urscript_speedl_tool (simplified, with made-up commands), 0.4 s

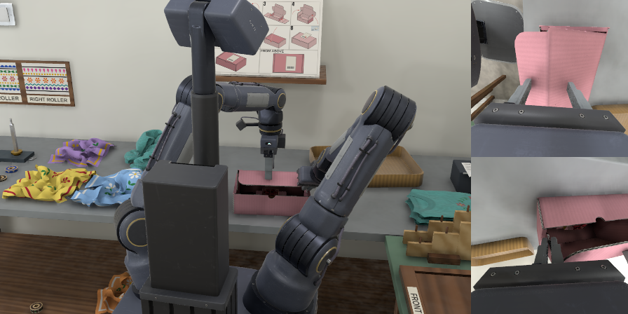R 212 706 1433, -19 66 72, -98 -14 -13, 6. L 98 656 1445, 0 100 0, 14 0 99, 70. Base. Camera 801, 0 39 92, 100 1 0

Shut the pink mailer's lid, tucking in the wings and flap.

right: speedl(in_tool([0.000, -0.008, -0.058, 0.00, 0.00, 0.00]), a=5)
right: rq_move(214)
left: speedl(in_tool([-0.001, -0.001, 0.001, -0.01, 0.00, -0.01]), a=5)
left: rq_move(92)
set_base([0.000, 0.000, 0.000])
